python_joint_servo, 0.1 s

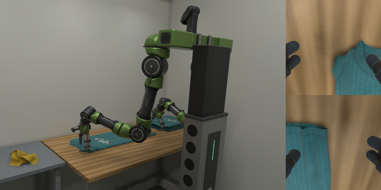R joints 8 -3 112 11 -70 164, 502 -260 877, 0 0 -100, -99 -14 0, 99, tips 0 -59 146, 12 57 147, -12 57 147. L joints 28 4 103 24 -74 144, 508 397 867, 0 0 -100, 99 -15 0, 99, tips 0 59 146, 12 -58 147, -12 -58 147. Torso joints 660. Base. Camera -807 1124 1449, 72 -67 -16, -67 -74 5
right.servo_j([0.139, -0.054, 1.957, 0.187, -1.228, 2.862])
right.gripper.move(0.099)
right.move_thumb(0.000, -0.059, 0.146)
right.move_index(0.012, 0.057, 0.147)
right.move_middle(-0.012, 0.057, 0.147)
left.servo_j([0.484, 0.067, 1.791, 0.410, -1.285, 2.507])
left.gripper.move(0.099)
left.move_thumb(0.000, 0.059, 0.146)
left.move_index(0.012, -0.058, 0.147)
left.move_middle(-0.012, -0.058, 0.147)
torso.move(0.660)
base.move(0.000, 0.000, 0.000)

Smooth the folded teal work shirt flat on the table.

right.servo_j([0.109, -0.005, 1.923, 0.183, -1.244, 2.869])
right.gripper.move(0.100)
right.move_thumb(0.000, -0.060, 0.146)
right.move_index(0.012, 0.058, 0.146)
right.move_middle(-0.012, 0.058, 0.147)
left.servo_j([0.420, 0.088, 1.808, 0.380, -1.304, 2.566])
left.gripper.move(0.100)
left.move_thumb(0.000, 0.060, 0.145)
